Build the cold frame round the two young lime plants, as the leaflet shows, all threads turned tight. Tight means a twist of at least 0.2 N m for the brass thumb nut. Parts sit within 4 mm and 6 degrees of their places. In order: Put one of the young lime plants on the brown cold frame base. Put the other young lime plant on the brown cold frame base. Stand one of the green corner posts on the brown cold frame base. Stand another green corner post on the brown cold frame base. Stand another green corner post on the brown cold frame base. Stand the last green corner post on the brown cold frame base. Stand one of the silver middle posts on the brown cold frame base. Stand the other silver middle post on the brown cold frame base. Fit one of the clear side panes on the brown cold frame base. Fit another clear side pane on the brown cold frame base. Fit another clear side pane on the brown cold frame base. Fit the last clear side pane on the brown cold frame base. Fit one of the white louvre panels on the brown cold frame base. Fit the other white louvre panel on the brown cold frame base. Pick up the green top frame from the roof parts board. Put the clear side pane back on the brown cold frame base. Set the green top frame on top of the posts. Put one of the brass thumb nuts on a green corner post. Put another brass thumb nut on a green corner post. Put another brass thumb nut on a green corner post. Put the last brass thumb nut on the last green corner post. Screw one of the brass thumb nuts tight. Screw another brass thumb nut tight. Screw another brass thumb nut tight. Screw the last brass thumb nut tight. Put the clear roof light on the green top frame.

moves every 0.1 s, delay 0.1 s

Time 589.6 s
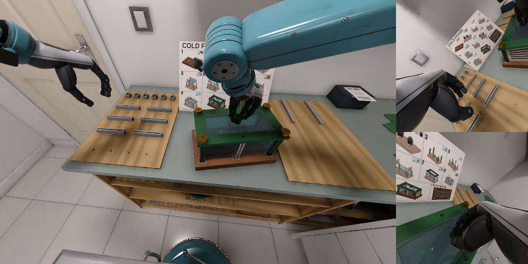C549 R530567324499600504589499546024t515527625i524566626m507565625e572498283 L430551327500600500461501408033t515477624i524429626m507429625e368526259 E506549

R513477495t500493500i500507500m500507500
R526474490t500488500i500512500m500513500e526486482
R537475486t500486500i500514500m500515500e535486476
R542477484
R544478484
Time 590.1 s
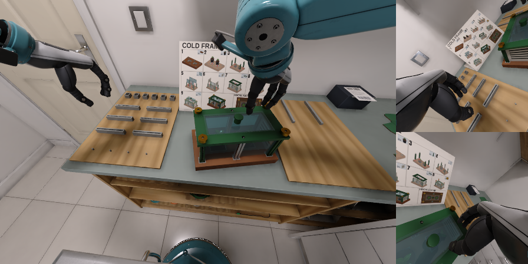C549 R542554319499600504589499546050t515515625i524580626m507579625e582492275 L430551327500600500461501408033t515477624i524429626m507429625e368526259 E506549

R543478484
R541480484
R538483485
R529489489e522502479
R518496494e513501486
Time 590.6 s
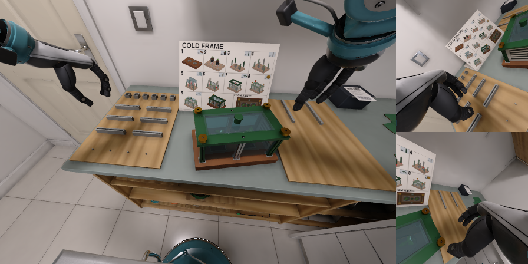C549 R563543311498600504589500546055t515512625i524582626m507582625e602492261 L430550327500600501461501408033t515477624i524429626m507429625e368526259 E506549

R508500497
hold
hold
hold
hold
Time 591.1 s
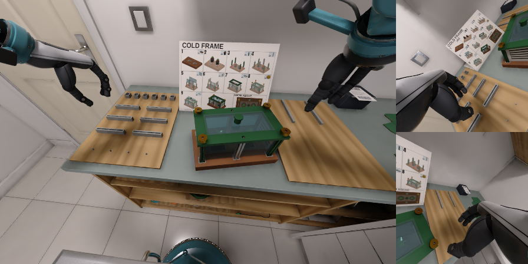C549 R567543310499600504589499546055t515512625i524582626m507582625e606492257 L430550327500600500461501408033t515477624i524429626m507429625e368526259 E506549

hold
hold
hold
hold
hold
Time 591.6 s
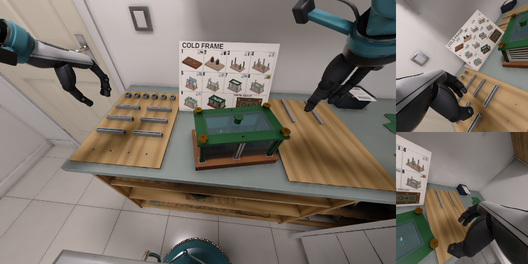C549 R567543310499600504589499546055t515512625i524582626m507582625e606492257 L430550327500600501461501408033t515477624i524429626m507429625e368526259 E506549

done
